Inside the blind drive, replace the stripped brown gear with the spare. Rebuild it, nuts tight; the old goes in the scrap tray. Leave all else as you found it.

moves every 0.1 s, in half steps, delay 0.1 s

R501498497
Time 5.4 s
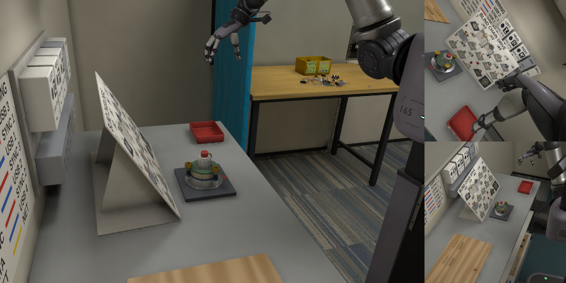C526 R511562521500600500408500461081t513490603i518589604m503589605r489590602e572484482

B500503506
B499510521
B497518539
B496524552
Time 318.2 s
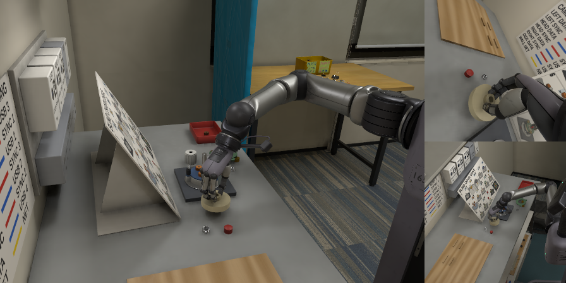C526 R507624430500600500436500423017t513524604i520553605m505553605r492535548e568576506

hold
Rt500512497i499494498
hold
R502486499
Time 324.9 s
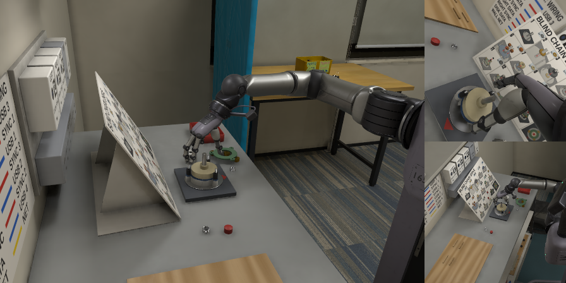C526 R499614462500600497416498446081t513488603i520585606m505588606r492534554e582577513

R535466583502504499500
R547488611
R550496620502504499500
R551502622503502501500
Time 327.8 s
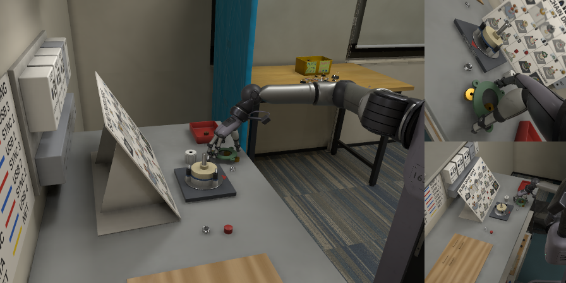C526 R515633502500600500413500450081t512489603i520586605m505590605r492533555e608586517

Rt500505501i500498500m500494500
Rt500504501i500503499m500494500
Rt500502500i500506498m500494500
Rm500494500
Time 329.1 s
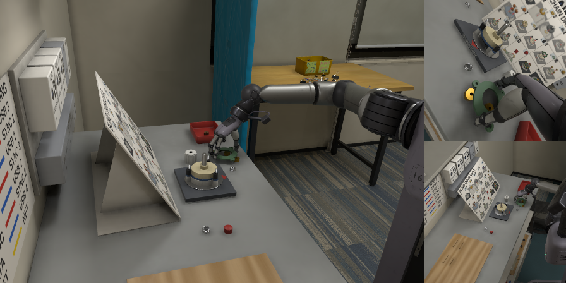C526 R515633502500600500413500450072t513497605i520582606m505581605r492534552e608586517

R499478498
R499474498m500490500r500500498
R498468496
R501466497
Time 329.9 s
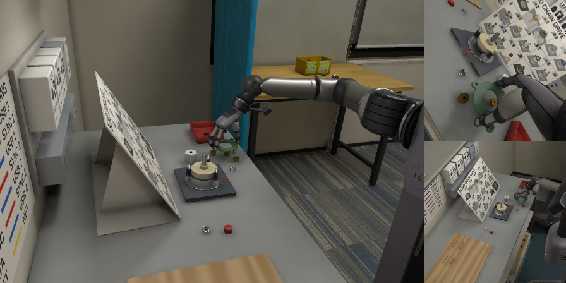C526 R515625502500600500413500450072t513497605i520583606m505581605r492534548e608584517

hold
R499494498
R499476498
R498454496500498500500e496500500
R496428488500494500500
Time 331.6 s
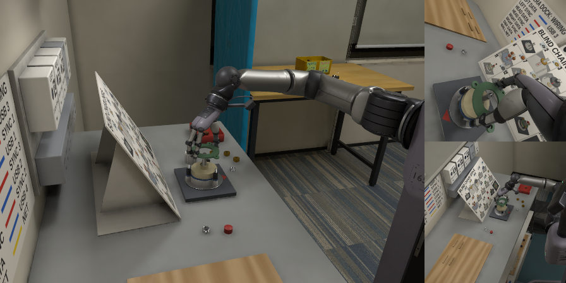C526 R499613463503600495428499430072t513497605i519582606m505581605r492535547e580578512

hold
hold
hold
hold
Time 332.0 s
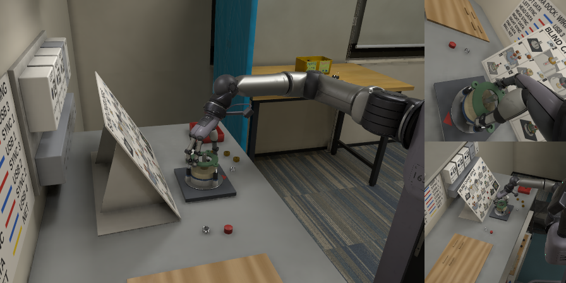C526 R499617462503600494429498429072t513497605i519582606m505581605r492535547e580578512

R499502498
R501506497498500501500
R501510497
R502512499
R502512499
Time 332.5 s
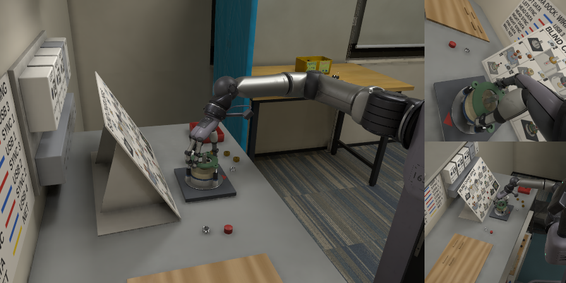C526 R499618462503600493429497429072t513497605i519582606m505581605r492535547e580578512

R502512499
hold
hold
hold
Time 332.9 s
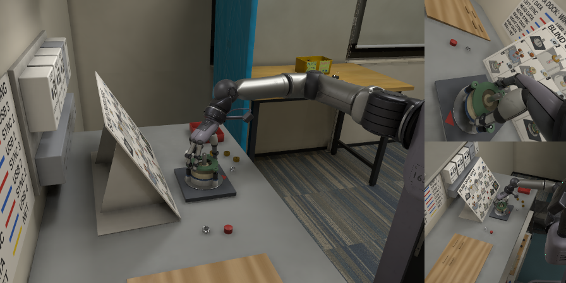C526 R499620462503600493429497429072t513497605i519582606m505581605r492535547e580578512

R501504497
R501510497
R501514497
R500514500
hold
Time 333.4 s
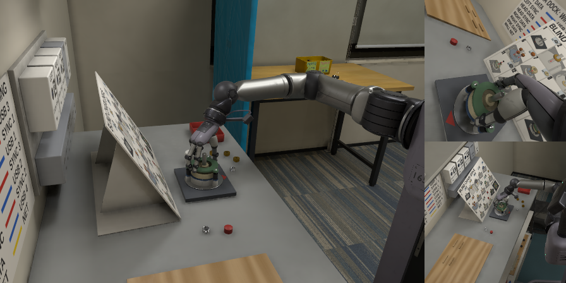C526 R499621462503600493429497429072t513497605i519582606m505581605r492535547e580578512

hold
R501500497
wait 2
R501498497500498500500t499507501i500498500m501495500
Rt501500500i500501500m500499500
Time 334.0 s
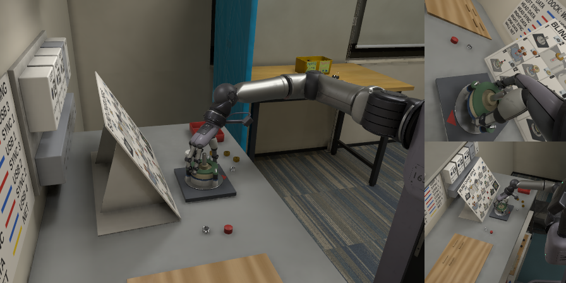C526 R499623462503600493429497429072t512497605i519582606m505581605r492535547e580578512

Rt500499500i500502500m500502500
Rt500498500m500503500
Rt500497500m500504500
Rt500495499i500502499m500507500r500499502
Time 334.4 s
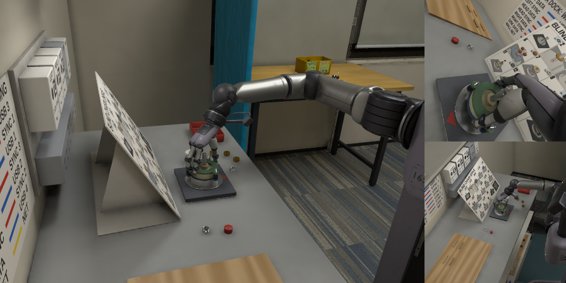C526 R499623462503600493430497429076t513494604i520584606m505583605r492535547e580578512

R500492500i500503499r500499504
R500482500500502500500i500504499r500498505
R502474499i500504499r500499505
R501470497r500500504
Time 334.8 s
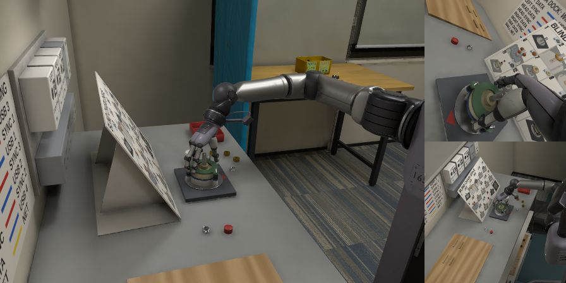C526 R499622462503600493430497429081t512490603i520587605m505589605r492534551e580578512

R501468497
R501468497
R502478499r500500501
hold
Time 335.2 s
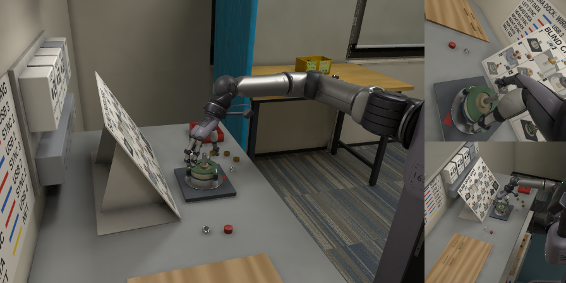C526 R499617462503600493429497429081t512490603i520589604m505590605r492534555e580578512

hold
hold
R501478502t500504501i500496501m500496500
R504458512t500512501i500488501m500488500
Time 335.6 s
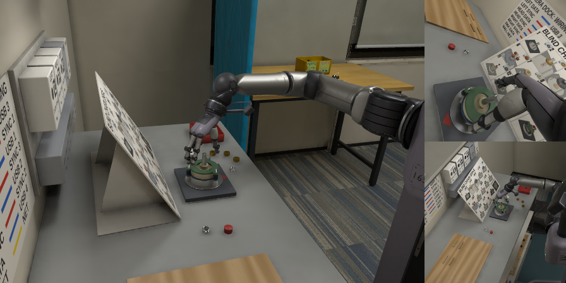C526 R499615462503600493429497429081t512490603i520589604m505589605r492534555e580578512

R507448541500500504500t500511501i500487501m501488500
R512452577499500507500t500513500i500489500m501488500
R517468613497500508500t500511500i500490500m500488500
R521484630497500508500t500512500i500490500m500488500
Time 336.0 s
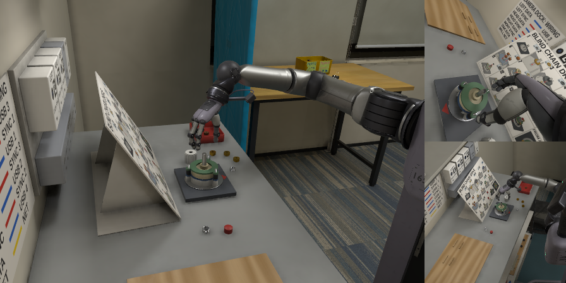C526 R500607471500600493429495429059t513504605i520574606m506575605r492534555e583578513

R522496641499500507500t500506500i500490500m500489500
R523506638500500509500t500504500i500496500m500495500
R520526620500500509500t500503500i500496500m500497500
R517548595499500507500t500503500
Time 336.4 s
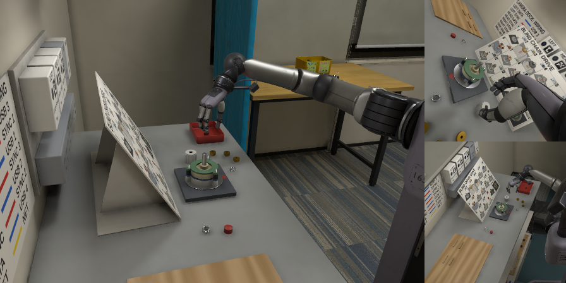C526 R504607495495600492430491429040t513512605i519564606m505564605r492534555e591581516

R511572562498500505500t500500499
R506584533500500504500t500505499i500497499m500497499r500500499
R502578513t500502500i501500500m500499500r499500500
R501562502t500505500i500498500m500498500r500500499
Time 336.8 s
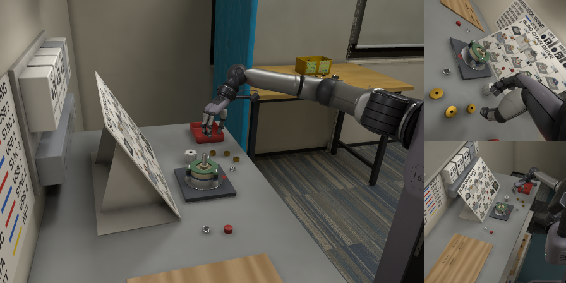C526 R505619505492599491430488429033t513515604i519561605m505562605r492534555e596584516

R501536497501500502500t500500501i500501500m500501500r500500501
R501516497i500501500m500501500
Rt500499500
hold
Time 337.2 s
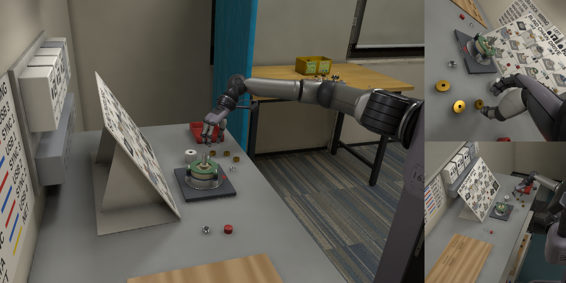C526 R505625506491599491430487429033t513516605i520562605m505562605r491534556e596586516

hold
R500514500
R500530500500502500500
R502538499
R501536497
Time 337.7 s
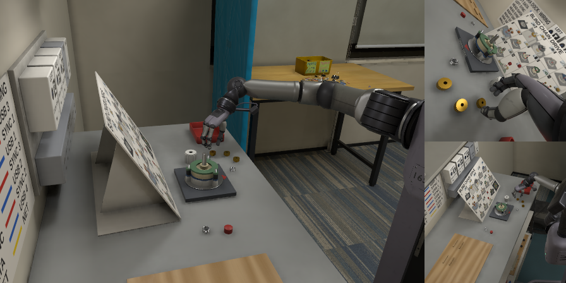C526 R505629506491599491430487430033t513517604i520562605m505562605r491534556e596586516

R501530497
R499524498
R499514498
hold
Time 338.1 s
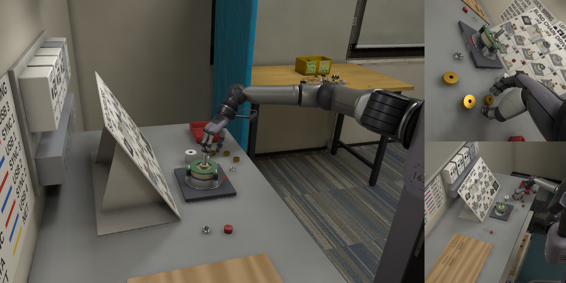C526 R505634506491599491430487430033t513517604i520562605m505562605r491534556e597588516

hold
Rt500504500i500495500m500496500
Rt500505500
Ri500494500m500495500
Rt500504500i500494500m500495500
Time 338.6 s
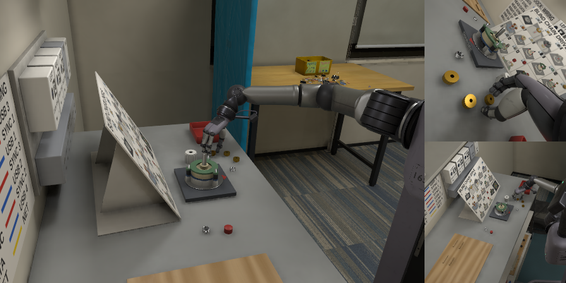C526 R505634506491599491430487430028t513519604i520559606m505560605r491534556e596588516

Rt500504500i500494500m500495500
R501500497i500494500m500495500
Rt500504500i500494500m500495500
Rt500504500i500494500m500495500
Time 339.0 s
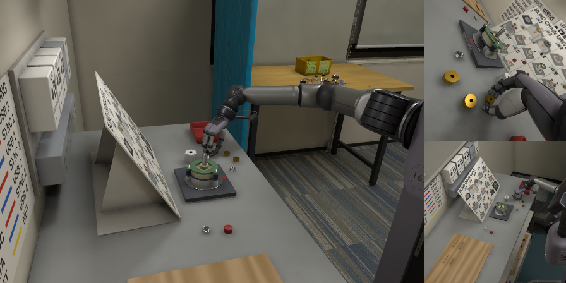C526 R505634506491599491430487430018t513523604i520552606m505554605r491534556e596588516

Rt500502500i500499499m500495500
Ri499497499m500499500
Rt501508498i499495498m500498498r500500498
Rt501514496i499492498m499495497
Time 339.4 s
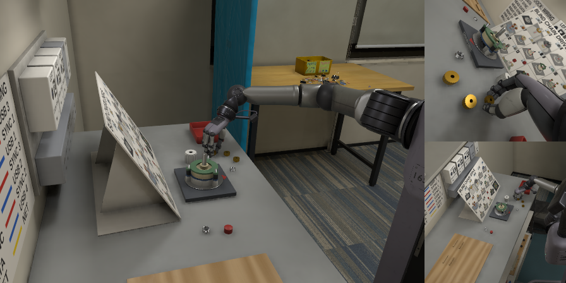C526 R505634506491599491430487430014t512523605i520549605m505550606r491534556e596588516

Rt502515495i499492497m499494497r500500497
Rt502515495
R499498498t502514496m500493498r500500498
R499492498i498492497m500493497r500500498
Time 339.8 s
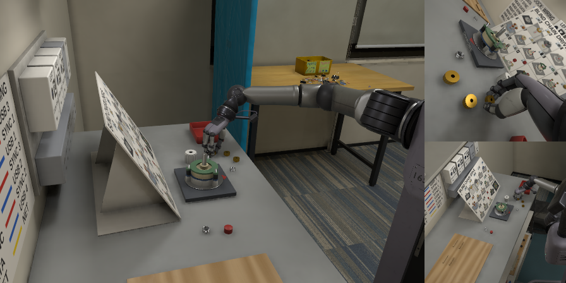C526 R506634506491599491430487430011t512525604i521548605m505550605r492534553e597588516

R499484498r500500498
R501478497
R501474497r500500498
R501468497
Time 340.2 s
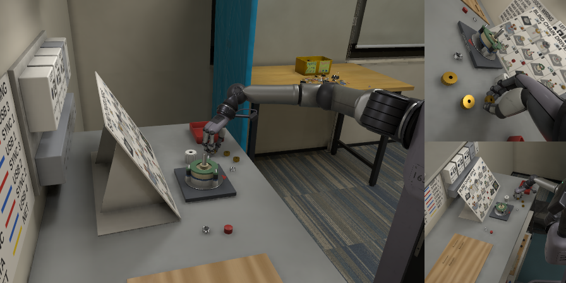C526 R505633506491599491430487430011t512525604i521548605m505550605r492534551e597587516

R499466498
R499474498i498493498r500501498
R501486497
hold
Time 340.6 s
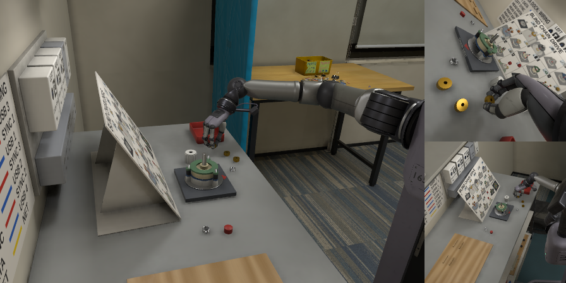C526 R505628506491599491430487430011t512525604i521548605m505550605r492534549e597586516

hold
Ri498492497r500501499
R499494498500498500500
R499478498500494500500
R499456498500490500500
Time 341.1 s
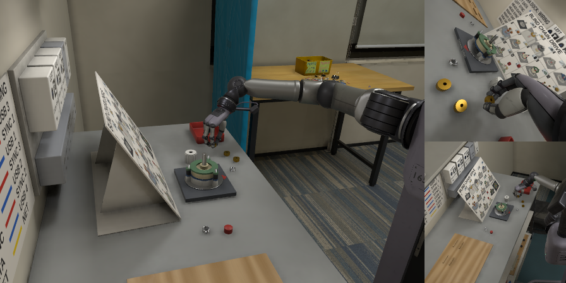C526 R505627506491599491430487430011t512525604i520548606m505550605r491536547e597586516

R500430496500482500500e480492497
R496414488500476500500
R489410470500464500500
R482422446500454500500
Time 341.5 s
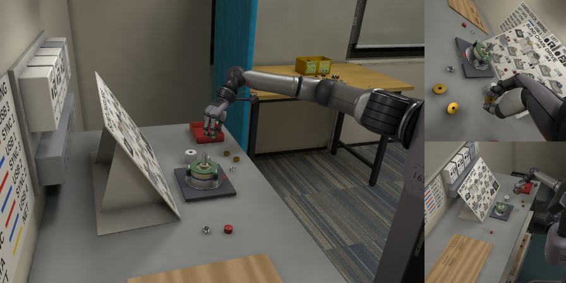C526 R505617505491599490437487424011t512525604i520548606m505550605r491536547e594585516

R471446416500442500500
R460468390500434500500
R455486375502430499500
R453494367502428499500
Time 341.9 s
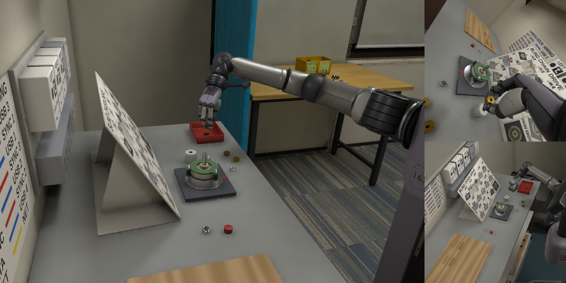C526 R501606493495599488464487408011t512525604i520548606m505550605r491536547e580580512

R454498366500430500500
R456502370500430500500
R462518389500436500500
R469534413500442500500
